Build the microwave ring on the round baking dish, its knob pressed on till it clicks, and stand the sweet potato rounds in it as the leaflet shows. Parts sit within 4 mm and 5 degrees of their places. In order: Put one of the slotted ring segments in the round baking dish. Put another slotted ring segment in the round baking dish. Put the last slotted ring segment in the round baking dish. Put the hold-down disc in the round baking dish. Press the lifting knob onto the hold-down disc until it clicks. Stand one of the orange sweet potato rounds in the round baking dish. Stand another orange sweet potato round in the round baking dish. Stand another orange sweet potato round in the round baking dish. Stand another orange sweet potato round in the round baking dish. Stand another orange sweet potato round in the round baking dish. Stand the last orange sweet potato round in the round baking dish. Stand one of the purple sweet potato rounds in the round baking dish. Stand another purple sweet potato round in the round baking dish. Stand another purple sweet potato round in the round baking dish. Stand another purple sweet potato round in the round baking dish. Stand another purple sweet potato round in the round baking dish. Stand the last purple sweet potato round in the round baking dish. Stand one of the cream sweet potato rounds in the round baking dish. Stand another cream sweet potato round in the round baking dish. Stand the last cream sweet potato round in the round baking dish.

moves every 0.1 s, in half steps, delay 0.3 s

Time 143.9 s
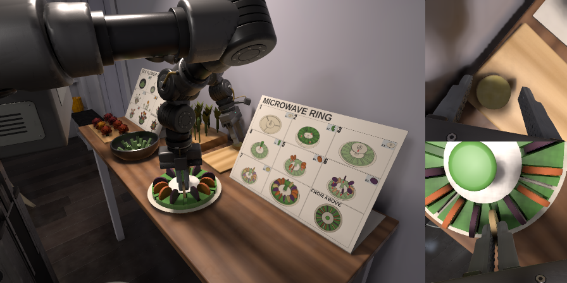C526 R479610404500600500599500514006e515504370 L527614491534593485458500409059e448520508

R500516500 L500514500
R499506498
hold
R498500501500500500514 L498500501500500500485
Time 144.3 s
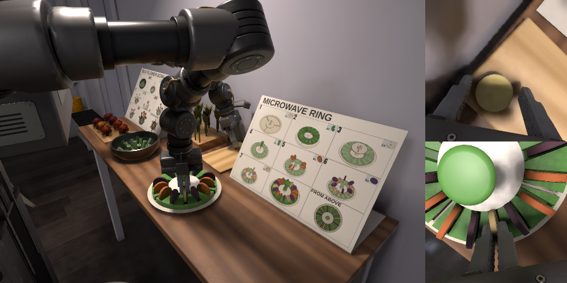C526 R479615405500600500599500513006e515509371 L527618491534593484458500409059e448523507

hold
hold
hold
hold
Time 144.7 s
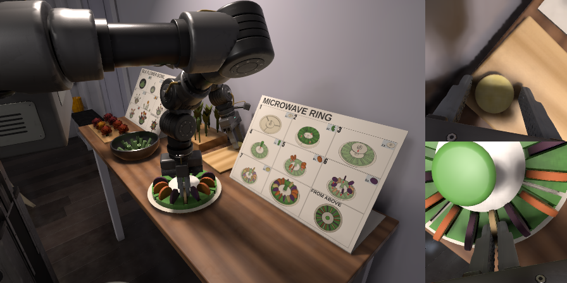C526 R479615405500600500599500513008e515510371 L527619491534593485458500409059e448523507

hold
R500496500 L500496500
R500478500501502502500 L500478500497502499500
R501456502502506504500 L498460496496504495500
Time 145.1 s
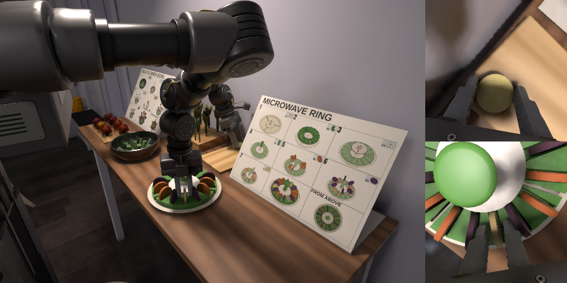C526 R479615405500600500599500514020e515510371 L526619491534593485458500409046e448523507

R505440511507516505500 L487448482489508492500
R508436521511524508500 L473446464483514488500
R511442528512530512500 L462450454479518484500
R513450531512532514500e508468462 L458458447477518480500
